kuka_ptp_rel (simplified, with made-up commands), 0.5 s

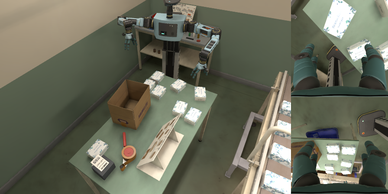R joints 118 80 -96 120 -76 94 58, 413 -300 352, 17 11 -98, -95 28 -13, 112, tips 19 -68 130, 19 68 130, -19 68 130, -19 -68 130. L joints 97 66 -102 84 -83 83 -37, 510 397 208, 2 -7 -100, 60 -80 7, 112, tips 19 68 130, 19 -68 130, -19 -68 130, -19 68 130. Torso joints 805. Base. Camera 1935 420 1338, -65 -26 -72, -31 95 -6

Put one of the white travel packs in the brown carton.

R: GRIP(111.6)
L: PTP_REL {A1 -6.29, A2 -7.66, A3 -0.54, A4 -14.91, A5 -0.65, A6 -4.09, A7 -26.81}
